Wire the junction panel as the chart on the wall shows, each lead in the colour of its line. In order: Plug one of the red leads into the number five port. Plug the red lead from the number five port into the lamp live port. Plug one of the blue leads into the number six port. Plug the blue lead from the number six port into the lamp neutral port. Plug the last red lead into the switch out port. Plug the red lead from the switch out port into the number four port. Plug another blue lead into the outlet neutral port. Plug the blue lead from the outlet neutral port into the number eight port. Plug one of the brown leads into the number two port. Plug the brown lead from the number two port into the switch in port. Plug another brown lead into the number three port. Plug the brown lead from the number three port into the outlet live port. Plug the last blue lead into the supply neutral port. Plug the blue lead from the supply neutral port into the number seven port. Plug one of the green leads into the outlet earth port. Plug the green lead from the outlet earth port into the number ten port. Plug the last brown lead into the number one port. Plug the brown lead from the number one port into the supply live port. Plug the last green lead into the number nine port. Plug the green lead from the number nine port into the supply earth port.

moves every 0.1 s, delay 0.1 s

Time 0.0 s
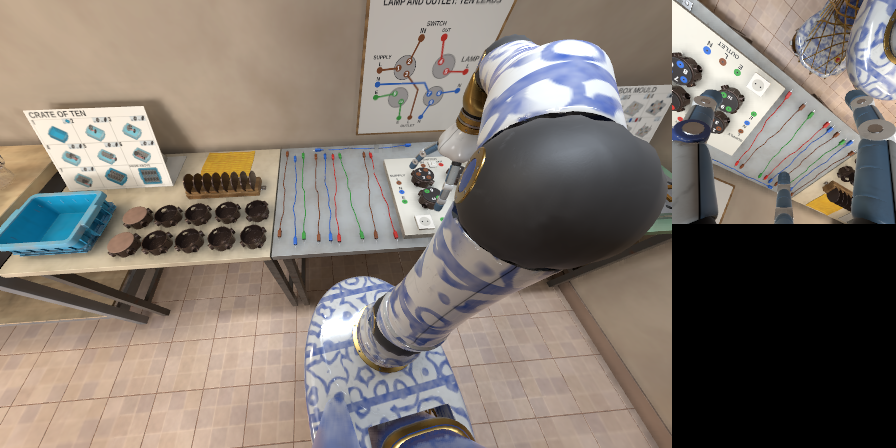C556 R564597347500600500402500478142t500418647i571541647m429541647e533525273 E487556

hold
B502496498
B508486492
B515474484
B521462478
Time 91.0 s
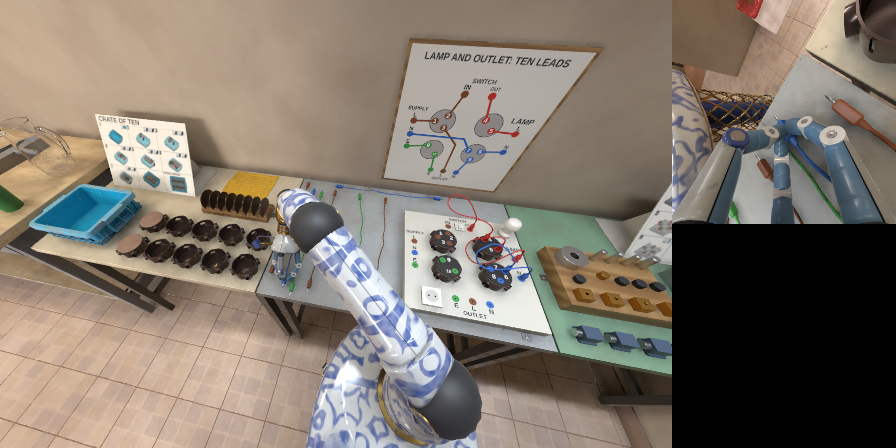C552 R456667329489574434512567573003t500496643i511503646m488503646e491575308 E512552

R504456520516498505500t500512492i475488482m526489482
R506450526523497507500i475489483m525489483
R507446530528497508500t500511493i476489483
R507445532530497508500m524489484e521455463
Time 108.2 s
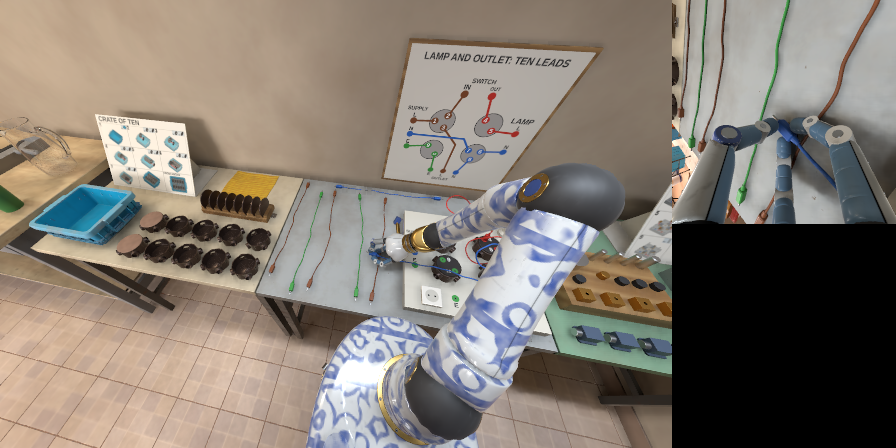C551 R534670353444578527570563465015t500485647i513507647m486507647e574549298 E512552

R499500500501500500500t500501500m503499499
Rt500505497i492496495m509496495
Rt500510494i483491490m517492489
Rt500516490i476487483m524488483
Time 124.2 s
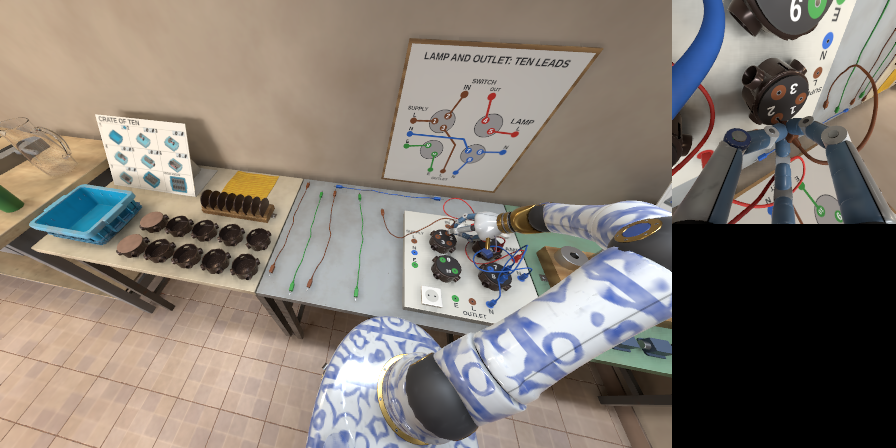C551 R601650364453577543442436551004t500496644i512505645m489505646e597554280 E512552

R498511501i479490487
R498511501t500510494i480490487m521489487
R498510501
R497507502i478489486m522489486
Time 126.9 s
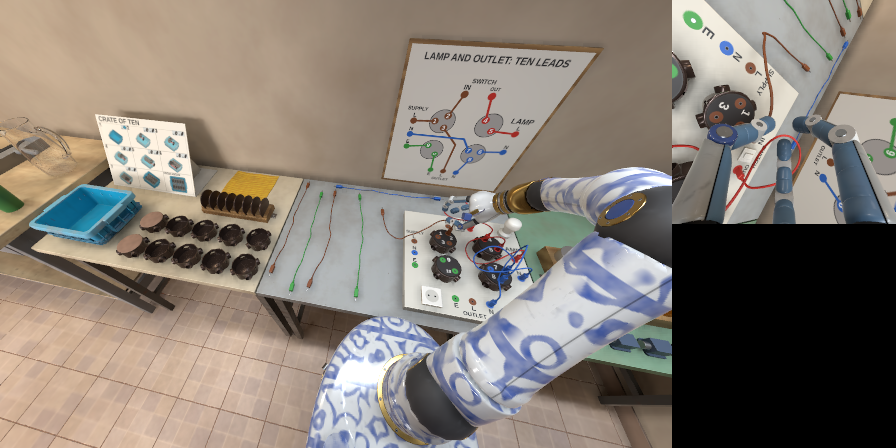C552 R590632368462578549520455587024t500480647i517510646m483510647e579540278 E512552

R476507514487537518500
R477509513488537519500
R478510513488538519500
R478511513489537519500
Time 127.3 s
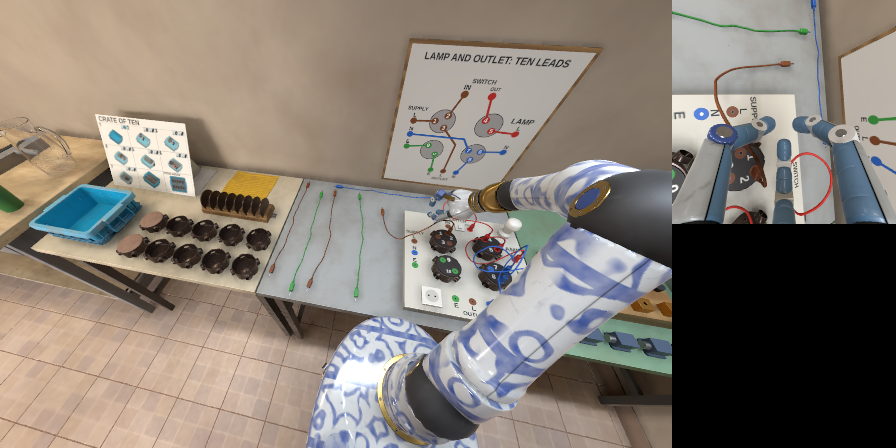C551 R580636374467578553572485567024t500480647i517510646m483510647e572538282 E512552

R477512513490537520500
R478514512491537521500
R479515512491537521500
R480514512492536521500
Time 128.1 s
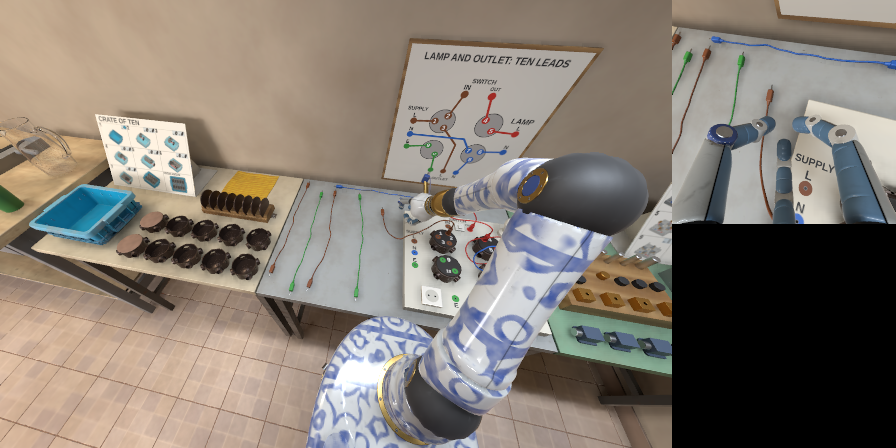C552 R562648385480577560580549464024t500480647i517510646m483510647e565540291 E512552

R480516512495536523500e492508516
R481517511496535523500e479508520
R481517512498529519500e472508521
R485517510499522514500e473509521
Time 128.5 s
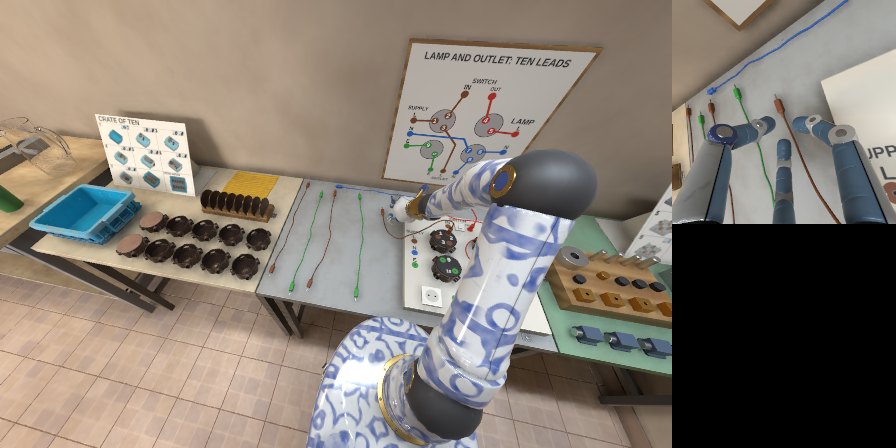C552 R553655390486576563531564430024t500480647i517510646m483510647e561544298 E512552

R490517507500512508500e478510518
R494516505
R497511503500501500500
hold
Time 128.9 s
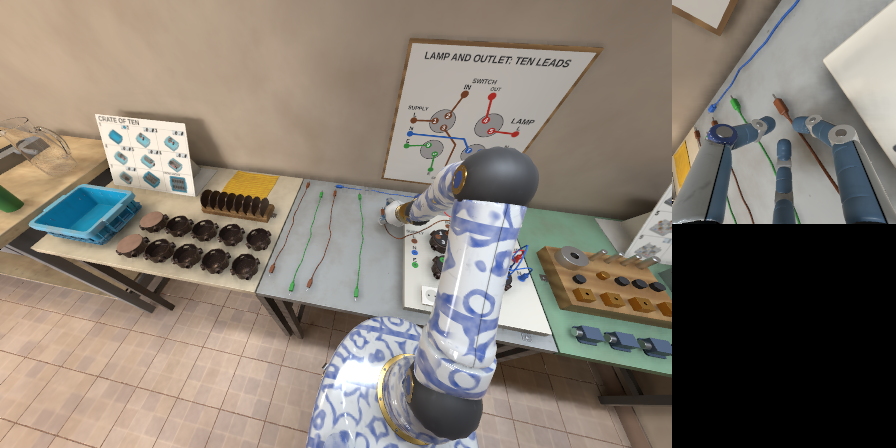C552 R549663393488575565513566426024t500480647i517510646m483510647e553548306 E512552

hold
R500500500
hold
hold
R496505514501501500500
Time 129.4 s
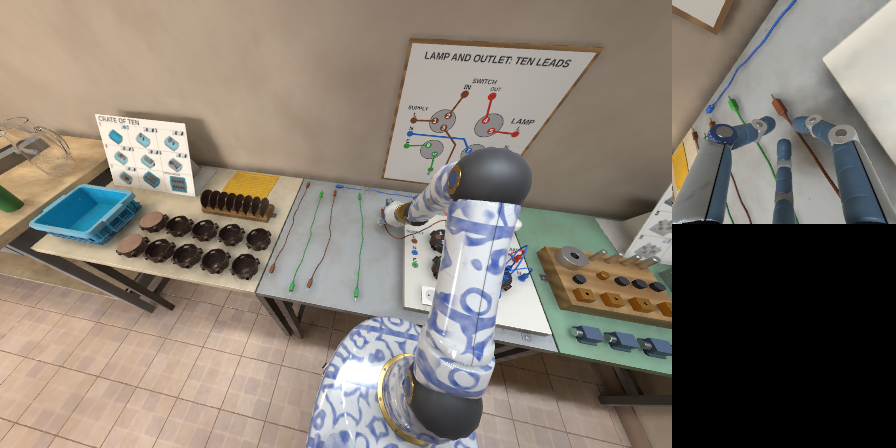C552 R549664393488575565513566426024t500480647i517510646m483510647e552549307 E512552

R493510527502502500500
R495514526
R499514516
R500511508
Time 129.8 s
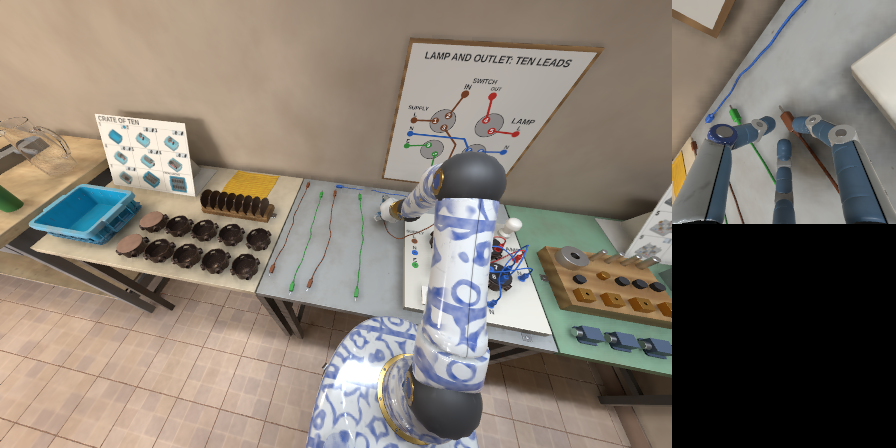C552 R547668402489574566512567426024t500480647i517510646m483510647e550554313 E512552

R500508504
hold
hold
Rm499502501
Ri501502501m499503501
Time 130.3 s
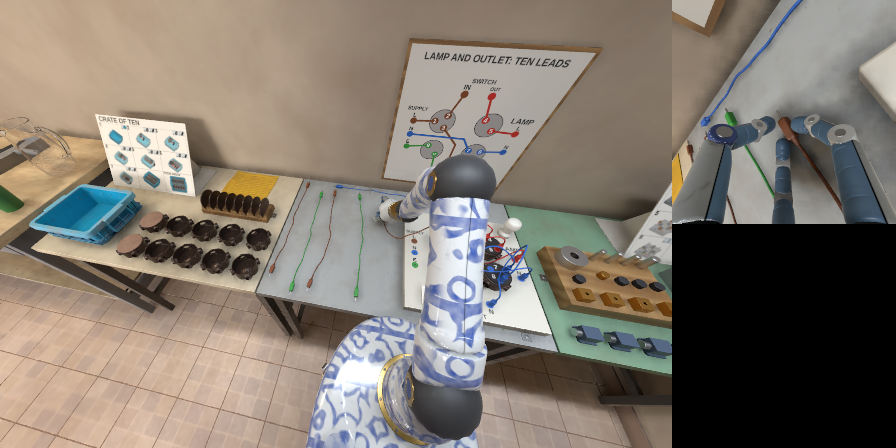C551 R547671404489574566512567427022t500480647i516509646m484508646e549557316 E512552

Rt500503500i499501501m502501501
R500502500t500505500i497499501m504499501
R500503500t500505500
Rt500505500i496499500m505499500
Rt500505500i500502500m501502500
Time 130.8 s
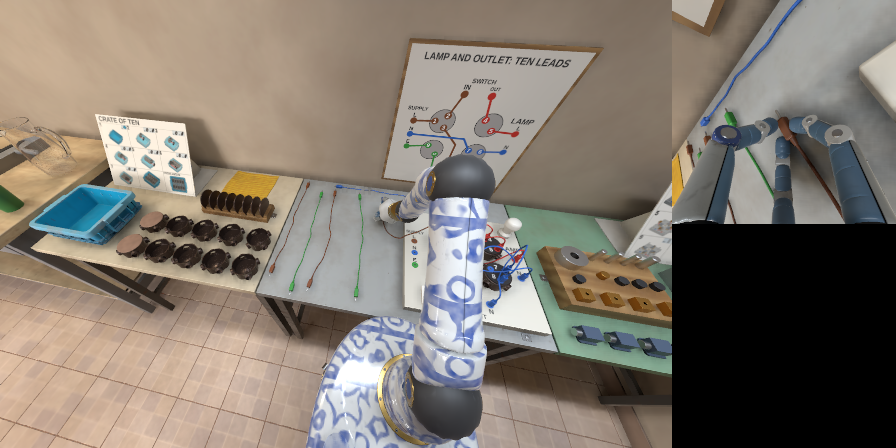C551 R547671404489574566512567427015t500484647i515506646m486506646e549557316 E512552

Rt500502499i496500499m504500499
Rt500507496i488496494m512496494
Rt500514491i479490488m521490487
R501499500t500517489i475488483m525488482
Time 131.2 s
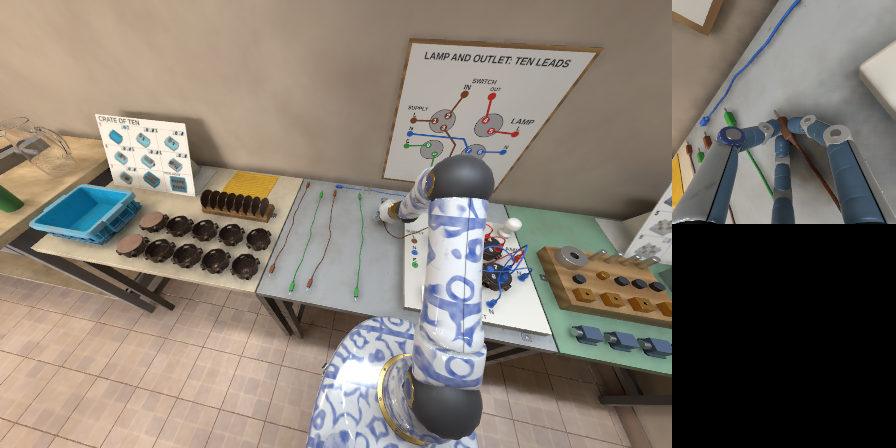C551 R547671404489574566512567427010t500488646i513505646m488505646e549558316 E512552

R500497500t500514491
R500496500t500511493i475490483
R500492500t500509495m524490483
R501487500500500499500i474491483
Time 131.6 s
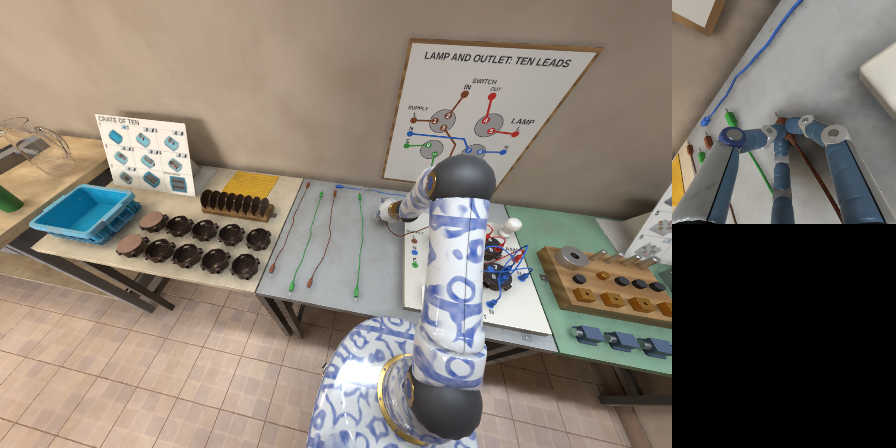C552 R547670404489574566512567427004t500494642i512503645m489503645e549557315 E512552

R500481500498498495500m525491483
R500476500494496491500
R507474500489493486500
R517473500486490481500e543497487
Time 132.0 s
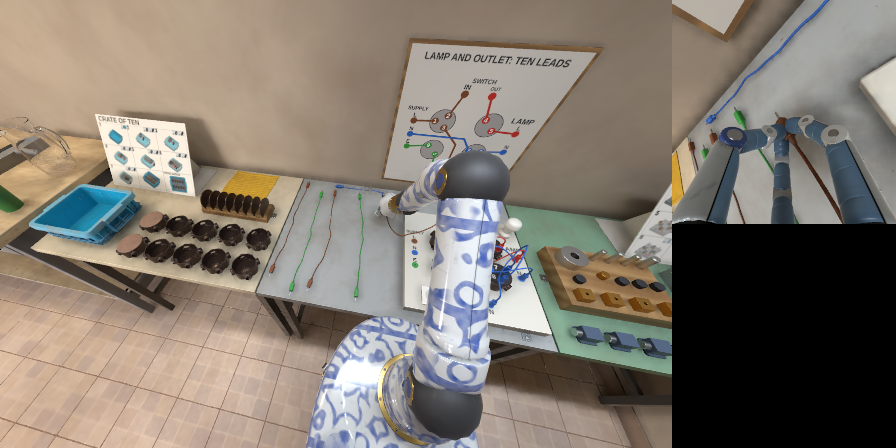C552 R548663404493577563519563425004t500494642i512503645m489503645e551552311 E512552

R527473501484488479500t500508496i473491482m525491483
R530478499482487479500
R534485499481487480500
R536490499480486481500
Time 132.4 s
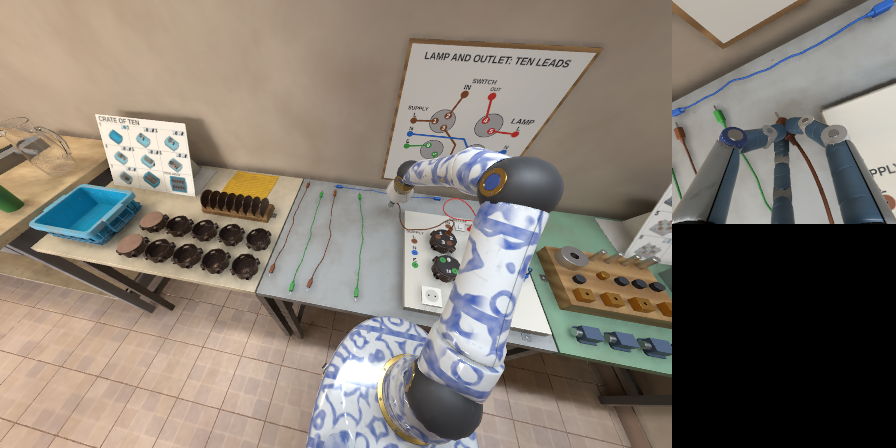C551 R558652403509589544547535419004t500494642i512503645m489503645e566553308 E512552

R538495497478486481500t500507496i472492481m526492482
R537498495478486482500
R537499492477486483500
R535500488476486484500t500506497
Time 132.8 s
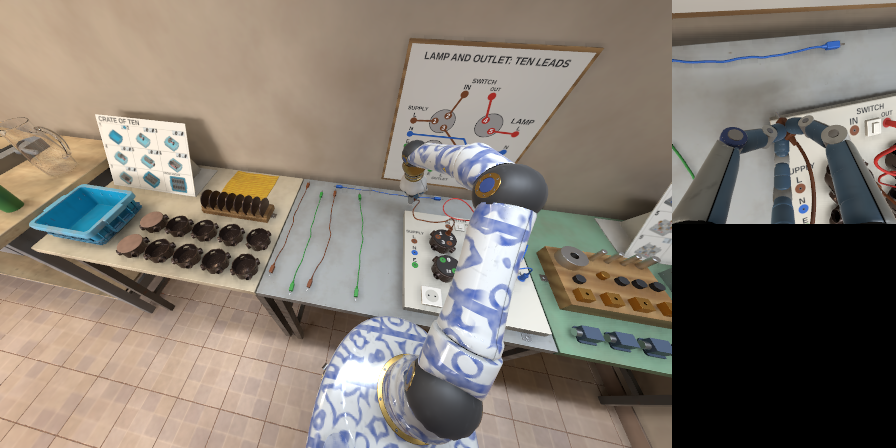C552 R575649401528594520567496426004t500494642i512504645m489503645e568560313 E512552

R534501484475486485500
R532501482475486486500i471492480m527492481
R532501480474487487500t500512493i475489484m524489484
R532502479474488488500
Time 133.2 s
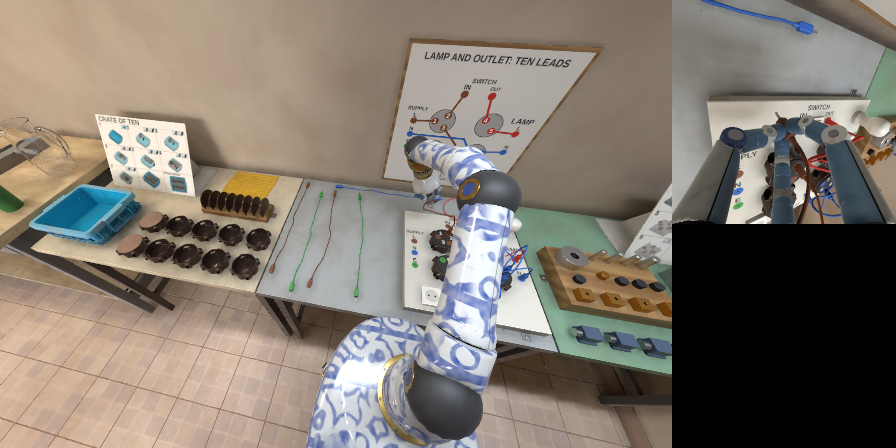C552 R590649394546589495576458450004t500494643i512504645m489503645e567569319 E512552

R531505478482492492500
R530508478490496496500i475489483m525489483
R520512485
R508515494
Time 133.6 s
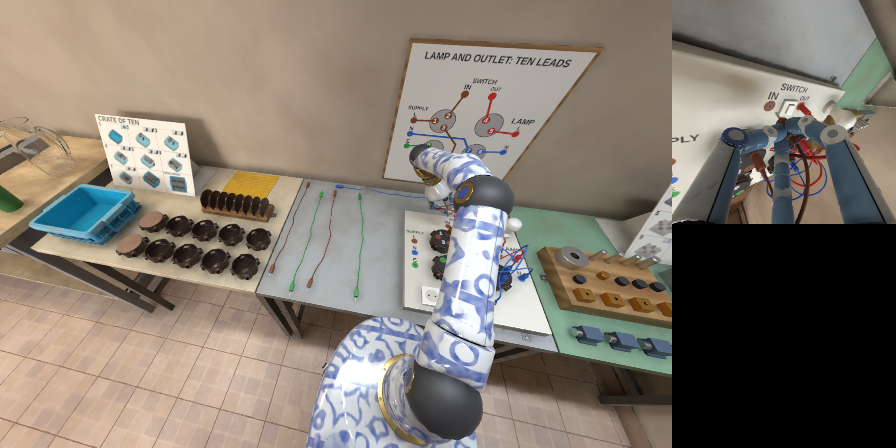C552 R604651384557579479575439474003t500495642i512503646m489503645e569572321 E512552

R501511499
R500505499
hold
hold
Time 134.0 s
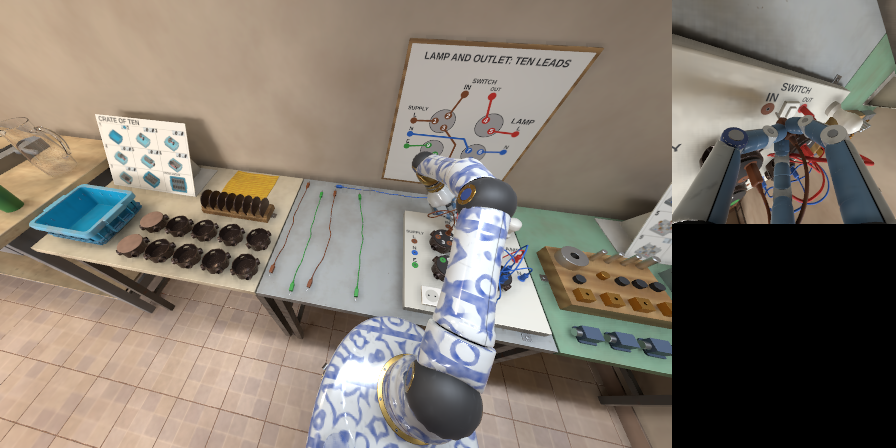C552 R606655382557579478575439474003t500495642i512503646m489503645e570574321 E512552

R500500500
hold
hold
R500500500
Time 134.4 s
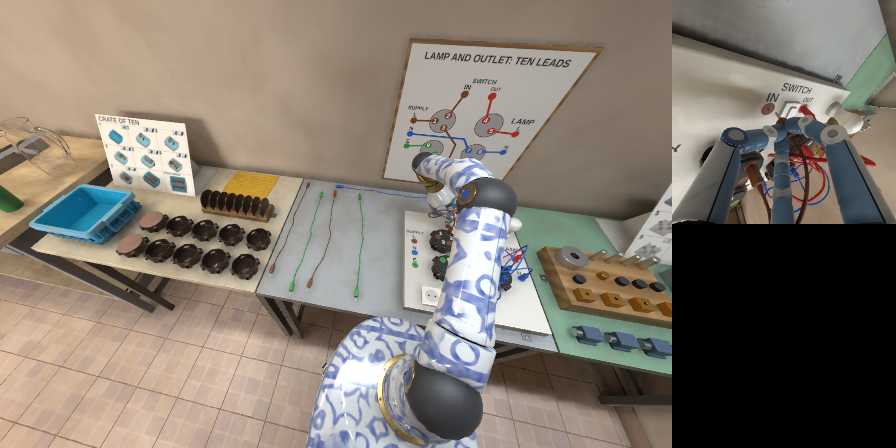C552 R606655382557579478575439474003t500495642i512503646m489503645e570574321 E512552

hold
hold
R500500500498501501500
R499502500495504502500
R499503501493506502500
